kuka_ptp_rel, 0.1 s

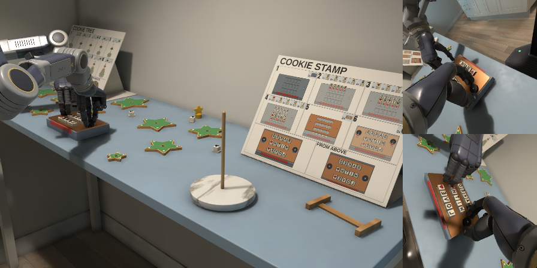R joints 70 39 -102 99 42 -53 -6, 446 -136 53, -1 -1 -100, 77 64 -1, 29, tips 15 25 124, 24 69 125, 6 69 125, -10 42 63, -22 40 58. L joints 6 32 -30 68 52 -94 -86, 445 23 54, 0 1 -100, 35 94 1, 29, tips 15 -25 125, 24 -69 126, 6 -68 126, -10 -39 62, -22 -40 56. Torso joints 698. Base. Camera -175 -1306 473, 64 68 -34, 73 -69 0

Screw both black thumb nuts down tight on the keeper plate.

R: PTP_REL {A1 -3.46, A2 2.90, A3 1.84, A4 -4.07, A5 11.22, A6 -1.93, A7 -14.40}
R: GRIP(28.9)
R: SET_ring({ring_x 0.0, ring_y -1.2, ring_z 0.1})
L: PTP_REL {A1 0.59, A2 -3.97, A3 1.02, A4 4.93, A5 -3.92, A6 4.02, A7 8.45}
L: GRIP(29.1)
L: SET_index({index_x -1.0, index_y 0.1, index_z 0.0})
L: SET_little({little_x 0.1, little_y 0.1, little_z 1.0})
